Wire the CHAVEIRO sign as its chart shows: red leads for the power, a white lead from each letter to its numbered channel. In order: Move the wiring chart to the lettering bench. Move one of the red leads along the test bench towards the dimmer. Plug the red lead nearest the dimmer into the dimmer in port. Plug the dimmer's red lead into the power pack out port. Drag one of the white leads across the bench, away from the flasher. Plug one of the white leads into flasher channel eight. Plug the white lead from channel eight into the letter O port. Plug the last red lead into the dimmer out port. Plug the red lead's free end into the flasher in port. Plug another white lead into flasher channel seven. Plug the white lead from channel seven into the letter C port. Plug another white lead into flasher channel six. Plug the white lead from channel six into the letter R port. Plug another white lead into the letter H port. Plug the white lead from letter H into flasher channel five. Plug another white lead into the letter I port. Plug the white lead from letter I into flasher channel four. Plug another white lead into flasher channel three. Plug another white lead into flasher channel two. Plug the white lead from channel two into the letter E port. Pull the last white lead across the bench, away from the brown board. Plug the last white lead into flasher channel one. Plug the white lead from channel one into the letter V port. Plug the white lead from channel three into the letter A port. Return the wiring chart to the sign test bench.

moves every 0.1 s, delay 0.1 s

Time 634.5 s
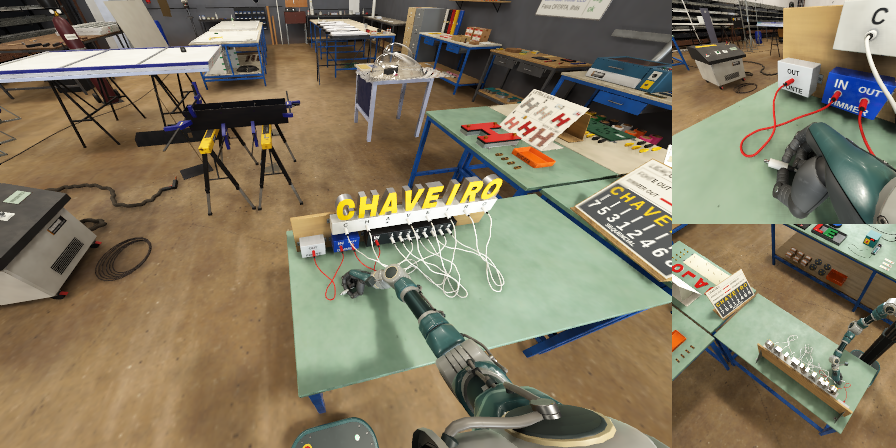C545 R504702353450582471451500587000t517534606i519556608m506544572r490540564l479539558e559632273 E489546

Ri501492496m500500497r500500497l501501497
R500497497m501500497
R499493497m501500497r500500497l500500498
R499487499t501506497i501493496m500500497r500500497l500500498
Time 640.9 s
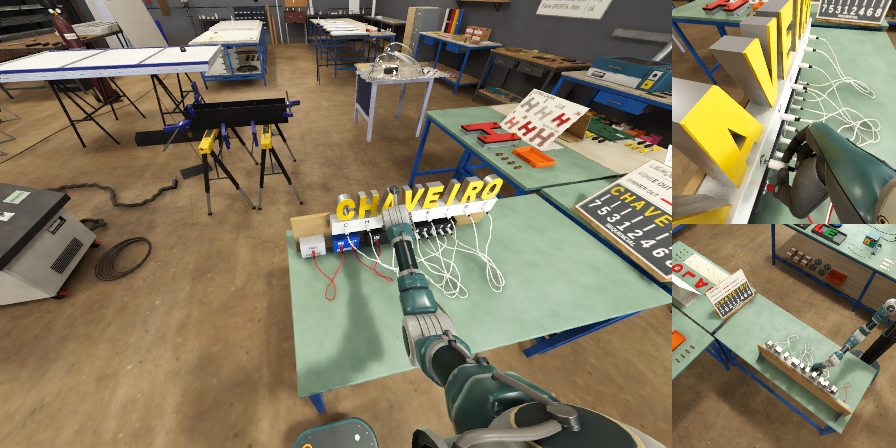C545 R549664398468582548595529514001t517534606i519556608m506545564r490543558l479542552e542628288 E489546

R499499500t501504498
Rt501503499
Rt501503498
Rt501504498i501495497
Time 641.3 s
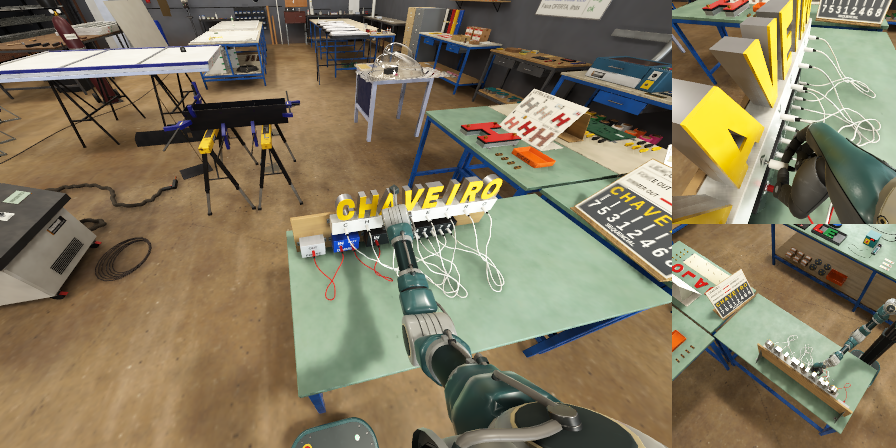C545 R549664398468581548595529514001t517534606i519556608m506545564r490543558l479542552e542628288 E489546

Rt501506497i501493496
R498499500498503500500t501512494i502488493e501495506
R497498500497505499500t503518490i504483488e501493509
R497498501t503521487i504480485m500500499r500500499
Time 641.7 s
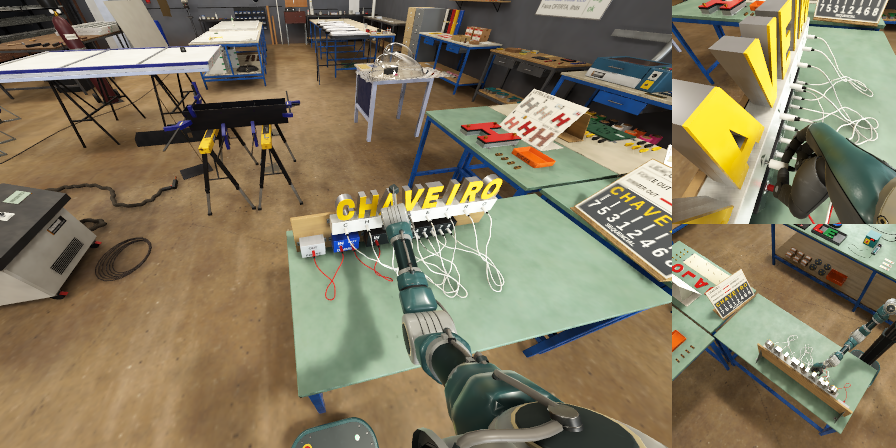C545 R549664399469582548595530510001t517535606i519556608m506545564r490543558l479542552e542627289 E489546

R497498503499501500500l500500499e504494507
R497498504t504522486i505479484e504494507
R497498505t504521487r500501499
Rm500500499
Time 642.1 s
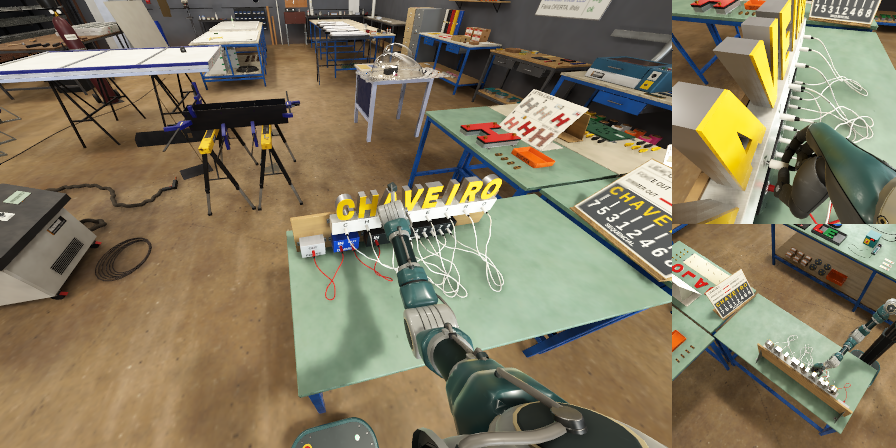C545 R548664400471583547595529508000t516535606i519556608m507545564r490543557l478542551e543625292 E489546

hold
hold
R498499504
R497499506
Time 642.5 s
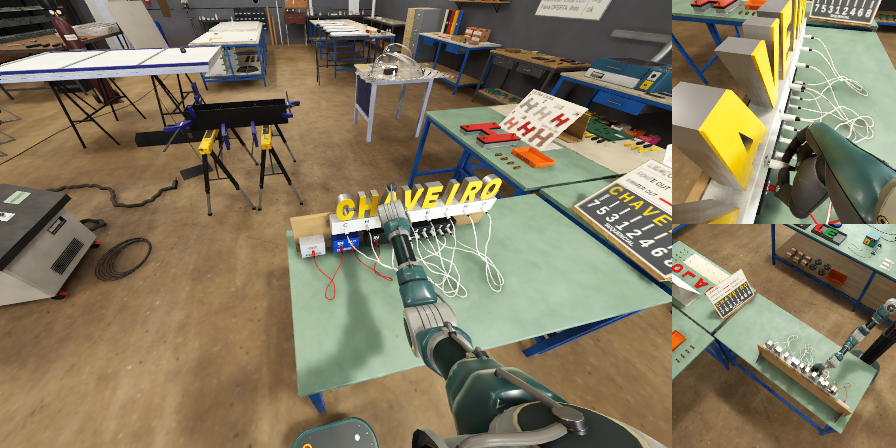C545 R548664400471583547595529508000t516535606i518556608m507545563r490543556l478542551e543625292 E489546

R497499507
R496499507
R496498508
R496498508
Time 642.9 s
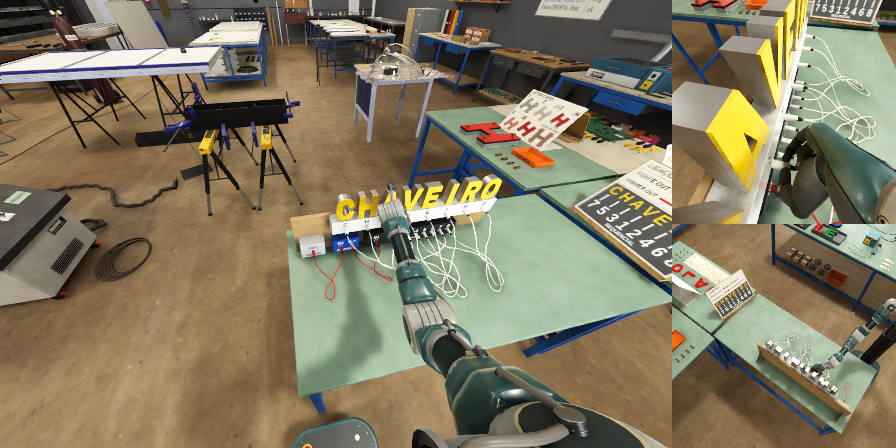C545 R548664402471583547595529508000t515536605i518557609m507545563r490543556l478542551e543624294 E489546

hold
hold
R498498504
R498498502
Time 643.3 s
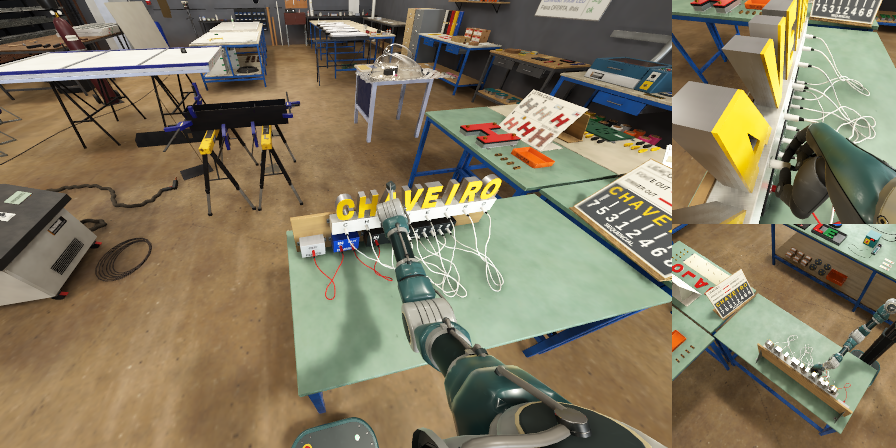C545 R548664402471583547595529508000t515536605i518557609m507545563r490543556l478542551e542624295 E489546

R499499500
R499499499t504516491i504483489
R499499498t501506498i501494497
Rt500499500i500501500
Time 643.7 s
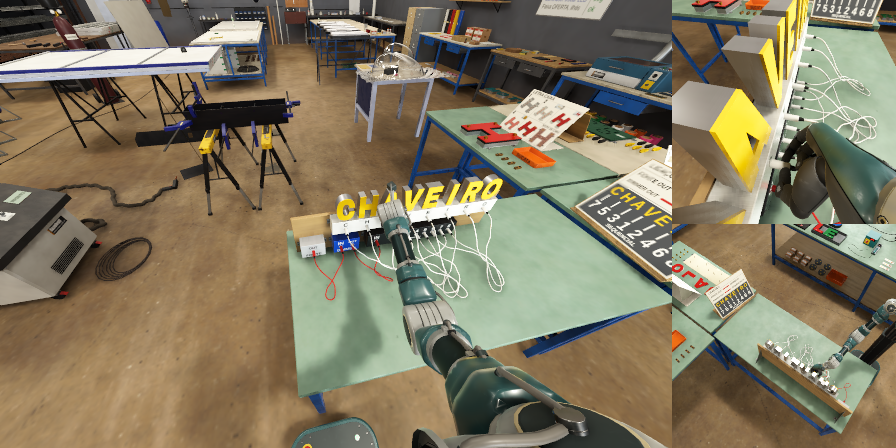C545 R548664401470583547595529508000t515536605i518556609m507545563r490543556l478542551e543624293 E489546

Rt500498500
Rt500498500i500502500
Rt500497500i500503500
Rt500494500i499508499m500500502r500499501l500499501
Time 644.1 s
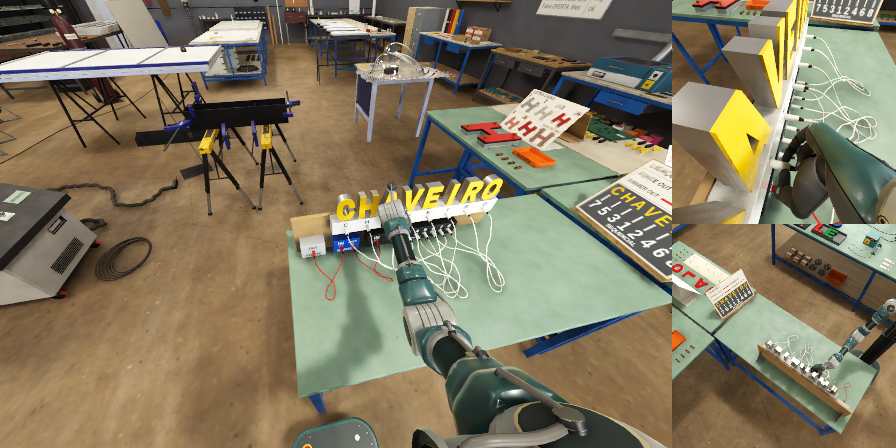C545 R548664401470583547595529508003t515534605i518558609m507545563r490543556l478542551e543625292 E489546

Rt502495501i499509499m500499506r500499502l500499504
Rt502497501i499505500r500499503l500499503
Rt502500501i500501500m500500506r500498507l501499506
Rm500500506
